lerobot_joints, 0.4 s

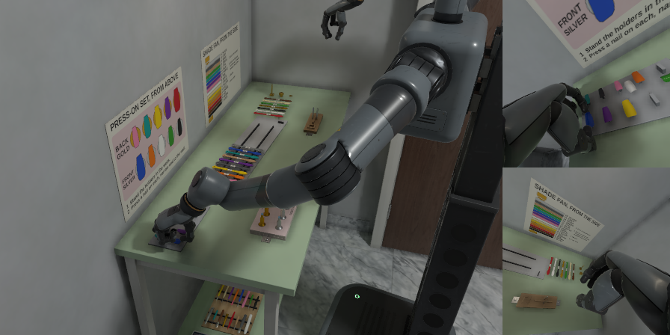R joints 76 133 -78 121 -83 50 -155, 437 -423 353, -1 0 -100, 97 -25 0, 22, tips 17 28 124, 25 66 125, 6 66 124, -13 40 66. L joints 22 74 -59 94 24 -41 84, 558 442 16, -1 0 -100, -90 -43 1, 13, tips 17 -25 108, 26 -66 109, 6 -44 72, -13 -40 64. Torso joints 739. Base. Camera -5 1107 790, 38 -75 -54, -89 -45 0
{"right_j1.pos": 75.7, "right_j2.pos": 132.5, "right_j3.pos": -78.2, "right_j4.pos": 120.9, "right_j5.pos": -83.2, "right_j6.pos": 50.2, "right_j7.pos": -154.8, "right_grip.pos": 22, "right_thumb_x.pos": 16.8, "right_thumb_y.pos": 27.8, "right_thumb_z.pos": 123.6, "right_index_x.pos": 25.2, "right_index_y.pos": 65.8, "right_index_z.pos": 124.7, "right_middle_x.pos": 5.6, "right_middle_y.pos": 65.9, "right_middle_z.pos": 124.1, "right_ring_x.pos": -13.1, "right_ring_y.pos": 40.3, "right_ring_z.pos": 66.3, "left_j1.pos": 21.8, "left_j2.pos": 73.8, "left_j3.pos": -58.7, "left_j4.pos": 94.1, "left_j5.pos": 23.8, "left_j6.pos": -41.0, "left_j7.pos": 84.3, "left_grip.pos": 14, "left_thumb_x.pos": 17.2, "left_thumb_y.pos": -25.4, "left_thumb_z.pos": 107.7, "left_index_x.pos": 25.7, "left_index_y.pos": -65.9, "left_index_z.pos": 108.6, "left_middle_x.pos": 5.6, "left_middle_y.pos": -43.8, "left_middle_z.pos": 72.4, "left_ring_x.pos": -13.2, "left_ring_y.pos": -40.4, "left_ring_z.pos": 64.4, "t1.pos": 738.8, "forward.pos": 0.0, "left.pos": 0.0, "turn_left.pos": 0.0}

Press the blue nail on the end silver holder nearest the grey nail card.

{"right_j1.pos": 75.7, "right_j2.pos": 132.5, "right_j3.pos": -78.2, "right_j4.pos": 120.9, "right_j5.pos": -83.3, "right_j6.pos": 50.2, "right_j7.pos": -154.7, "right_grip.pos": 23, "right_thumb_x.pos": 17.0, "right_thumb_y.pos": 26.9, "right_thumb_z.pos": 123.6, "right_index_x.pos": 25.3, "right_index_y.pos": 65.8, "right_index_z.pos": 124.7, "right_middle_x.pos": 5.6, "right_middle_y.pos": 66.0, "right_middle_z.pos": 124.0, "right_ring_x.pos": -13.3, "right_ring_y.pos": 40.3, "right_ring_z.pos": 66.4, "left_j1.pos": 21.9, "left_j2.pos": 73.8, "left_j3.pos": -58.7, "left_j4.pos": 94.0, "left_j5.pos": 23.8, "left_j6.pos": -41.0, "left_j7.pos": 84.3, "left_grip.pos": 12, "left_thumb_x.pos": 17.3, "left_thumb_y.pos": -26.6, "left_thumb_z.pos": 107.5, "left_index_x.pos": 25.7, "left_index_y.pos": -63.9, "left_index_z.pos": 108.6, "left_middle_x.pos": 5.6, "left_middle_y.pos": -43.8, "left_middle_z.pos": 71.3, "left_ring_x.pos": -13.2, "left_ring_y.pos": -40.4, "left_ring_z.pos": 63.1, "t1.pos": 738.8, "forward.pos": 0.1, "left.pos": 0.0, "turn_left.pos": 0.0}
